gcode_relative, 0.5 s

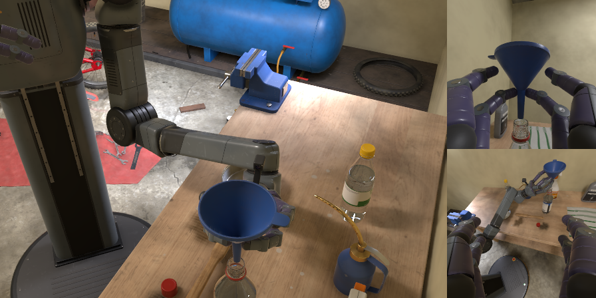R 408 -17 452, 30 75 -58, 88 -46 -13, 151, tips 22 -87 176, 22 87 176, -22 87 176, -22 -87 176. L 740 272 316, 70 -49 52, -57 -82 0, 88, tips 22 54 176, 22 -54 176, -22 -16 170, -22 16 170. Camera 1185 78 891, -71 27 -65, 35 94 0

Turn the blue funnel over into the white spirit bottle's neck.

T2 G91 G1 X1.1 Y-0.6 Z-23.9 A0.0 B0.0 C0.0 S88.4
